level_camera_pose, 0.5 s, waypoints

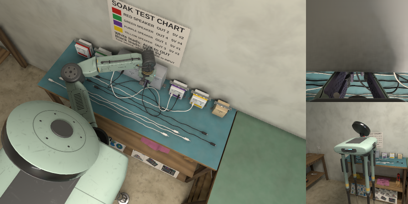R 40 1161 667, 1 100 2, 91 0 -41, 10. Base. Camera 1225, 6 90 43, 100 -7 0
R510790417501600502591500459010 B500500500

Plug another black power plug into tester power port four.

R510790417502600504591500459000
